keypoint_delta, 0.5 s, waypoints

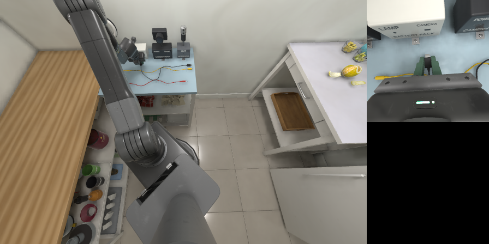R -320 680 764, -2 88 47, 100 0 4, 17. Base. Camera 720, 0 93 38, 100 0 0

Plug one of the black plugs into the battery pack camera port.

R498523494485500500515500501 B500500500
